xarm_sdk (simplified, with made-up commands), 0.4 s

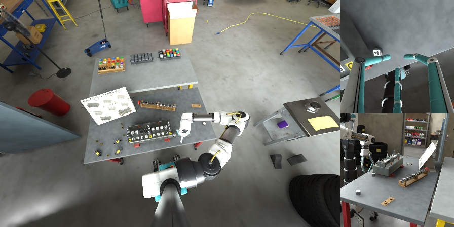R 310 -195 69, 0 0 -100, -83 -56 0, 46, tips 0 -30 200, 26 15 199, -26 15 199. Base. Camera 43 -23 1144, 45 -10 -89, -23 -97 0
arm.set_servo_cartesian([309.7, -195.2, 68.5, 179.9, 0.1, -56.2])
arm.set_gripper_position(225)
arm.move_thumb(0.0, -29.7, 199.5)
arm.move_index(25.8, 14.5, 199.1)
arm.move_middle(-25.6, 14.6, 199.4)
base.move(0.0, 0.0, 0.0)

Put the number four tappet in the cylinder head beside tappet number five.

arm.set_servo_cartesian([317.3, -188.3, 82.6, 180.3, 0.6, -59.3])
arm.set_gripper_position(227)
arm.move_index(26.2, 14.6, 199.1)
arm.move_middle(-25.9, 14.7, 199.5)
base.move(0.1, 0.1, 0.0)
